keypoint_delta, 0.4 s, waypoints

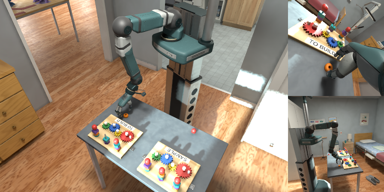R -140 967 914, 0 100 0, -79 0 -61, 57, tips 15 11 124, 21 83 126, 4 83 125. Base. Camera 1020, -1 67 74, 100 2 0

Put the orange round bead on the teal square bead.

R501506504492500494508500506t500506500i500495500m500495500 B500500500
